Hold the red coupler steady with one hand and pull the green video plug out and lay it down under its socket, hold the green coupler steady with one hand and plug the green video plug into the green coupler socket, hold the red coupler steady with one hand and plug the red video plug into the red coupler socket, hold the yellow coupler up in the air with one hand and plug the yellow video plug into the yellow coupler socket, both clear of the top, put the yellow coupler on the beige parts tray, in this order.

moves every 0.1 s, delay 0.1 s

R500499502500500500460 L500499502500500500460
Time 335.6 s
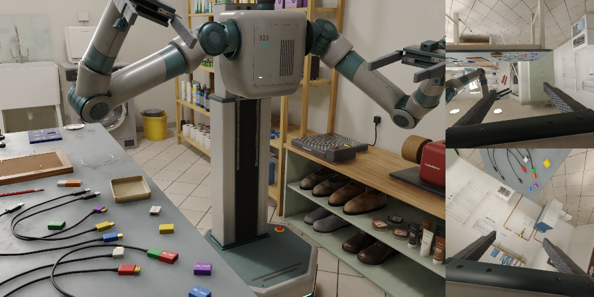C519 R471507453540538417577536553128e406555524 L610534506415519450552512416128e671582599

R500504499501499501460 L498500500501500501460
R500513495503498502460 L493502498504500502460
R499527487507497503460 L486505494508499505460
R498541480511496505460 L478508490513499507466
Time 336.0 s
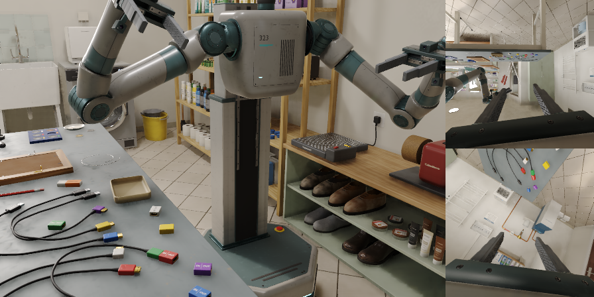C519 R471512451541542419575535556055e406557525 L608535505415519451552517416048e670582598

R497550476513495506483 L473510488516498509500
R497555475514494507500 L471511487517498509500
R497556474514494507500 L470511488517498510500
R496555474513494507500 L470511487517498510500
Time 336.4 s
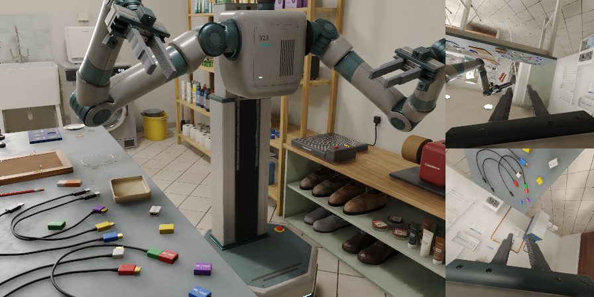C519 R470532441542559431568530567038e406558526 L598539500414519453550540424040e666584593

R496554474513494507500 L470510487517498510500
R496554475513494507500 L470511487517498509500
R497554475514494507500 L470510487518498509500e482506483
R497554475514494507500 L470511487518498509500
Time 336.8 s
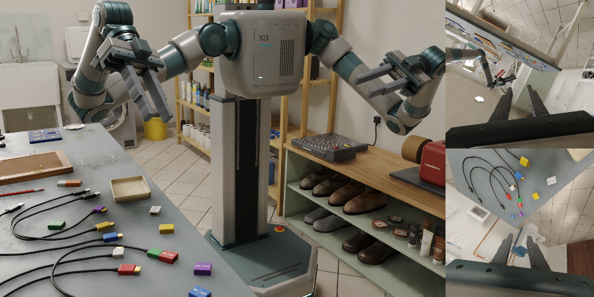C519 R469552431542573446559523577038e405554525 L586544494412519456546562436040e660586587

R497553474513495507500e506483481 L470511487517498510500
R496553474513495507500e514490476 L471511487517498510500
R497552474513494507500e524500470 L471511487517498510500
R496552474513494507500e532507467 L470511487517498509500
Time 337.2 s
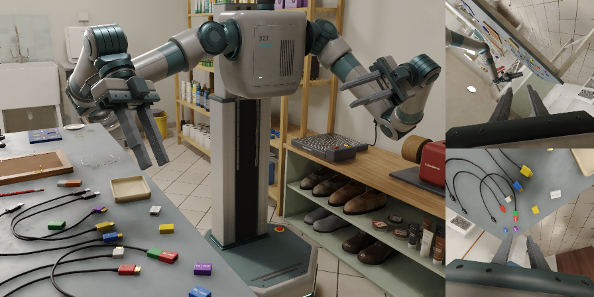C519 R467575420538586466551512585038e409550516 L574549488411517458537582456040e653588582

R497552474512494507500e539511464 L470511487517498509500
R498551475512495507500e544511463 L471510488517498509500
R499543479511495506500 L476508490515499508500
R500531485508497505500 L482506493511499506500
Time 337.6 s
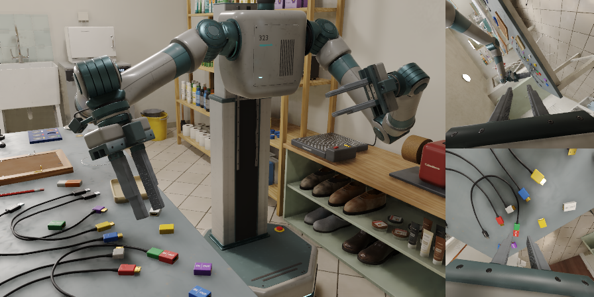C519 R466592412534592481545502589038e423553504 L564552484410516460529592473040e646590578

R500517491504498504500 L489503496506499504500
hold
R500500500500500501500
L500499502500500500500
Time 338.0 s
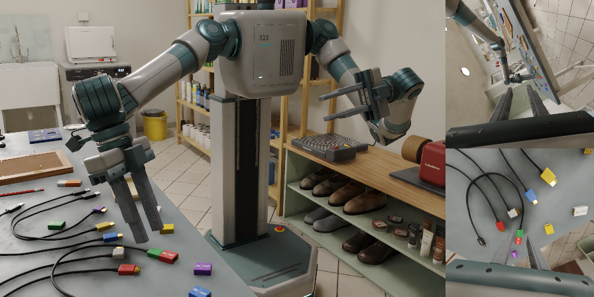C519 R466597409531594486543500590038e428554500 L562553482410516460526594478040e643591577

hold
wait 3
R500497502 L501498503
R500497502
hold
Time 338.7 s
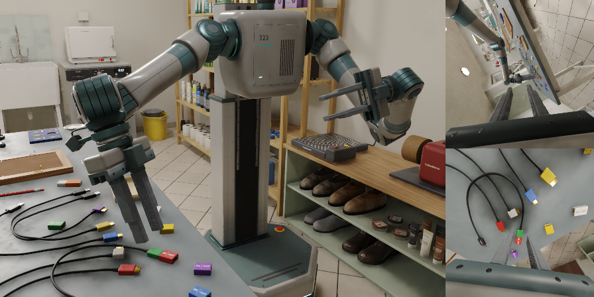C519 R465597409531594485543500590038e428553500 L562553483410516460526594478040e644591577

R501498502
hold
hold
R501505501
R503512500
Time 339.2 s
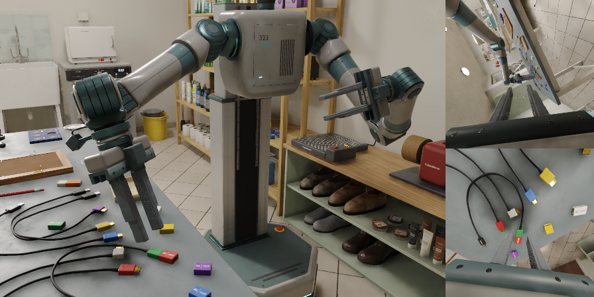C519 R466597409531594485543500590038e428554500 L562553483410516460526594478040e644591577

R504518500
R504519499
R503515500
R502510501
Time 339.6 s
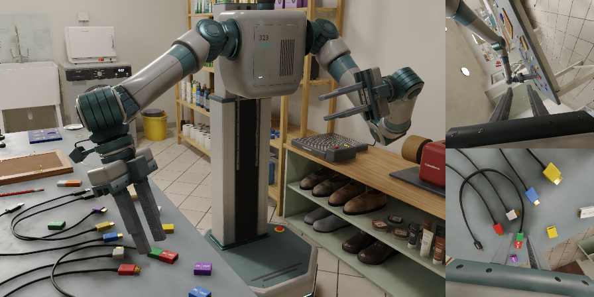C519 R467604409531594486543500590038e429556501 L562553483410516460526594478040e644591577

R502505501
hold
hold
R500498501500500500462
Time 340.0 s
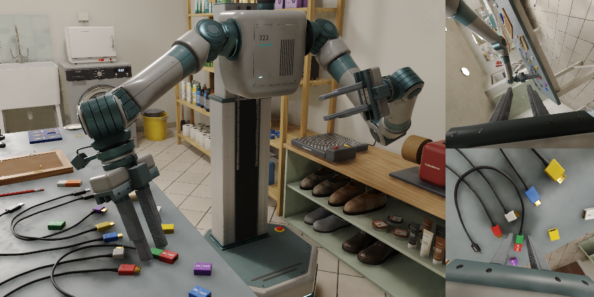C519 R467606408531594485543500590038e430557501 L562553483410516460526594478040e644591577

hold
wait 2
R501498502
hold
hold
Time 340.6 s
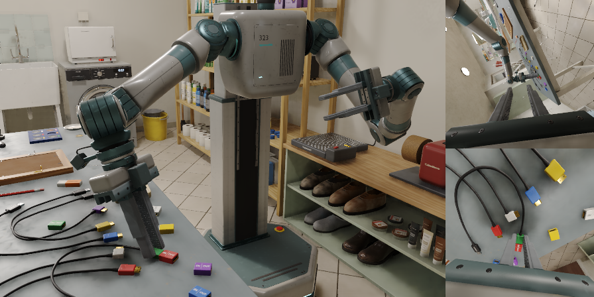C519 R467606409531594486543500590019e430557501 L562553483410516460526594478040e644591577

hold
Le508495499
L500498501e523485500
Le535475501
Le539468501
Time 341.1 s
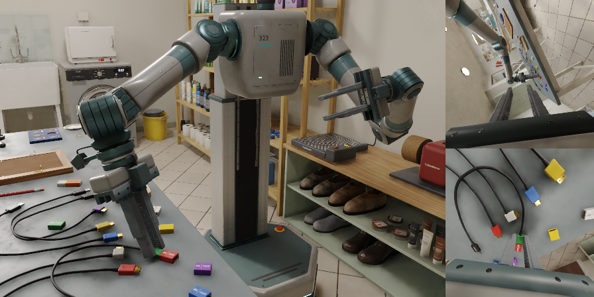C519 R467606409531594486543500590019e430557501 L561553483410516460526594478040e650586577

L501499502e537466501
Le534464500
Le531464499
Le528463498
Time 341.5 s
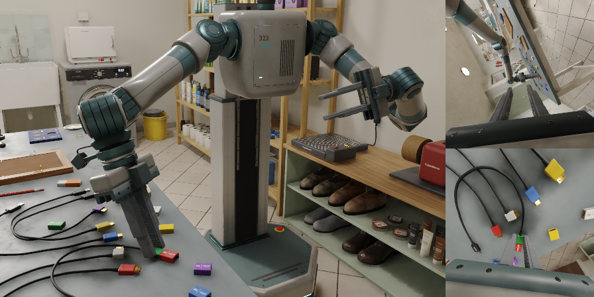C519 R467606409531594485543500590019e430557501 L561553483410516460526594478040e664573578

Le524463497
Le521463497
Le518464496
Le515465495
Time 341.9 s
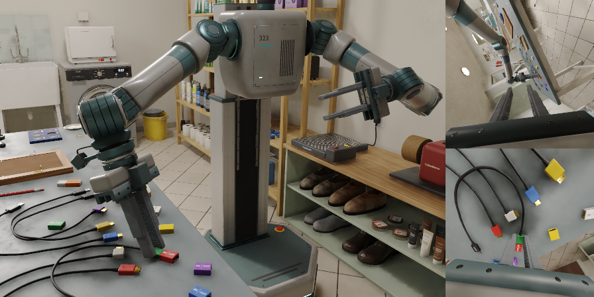C519 R467605409531594485543500590019e430557501 L561553483410515460526594478040e672560577

R500496501 L498500500502500501500e508473493
R500492502499500500500 L492502497505500502500e499486490
R498485505499498500500 L483506493510499505500e489498485
R494477510498495500500 L473509488514499508500e481503478
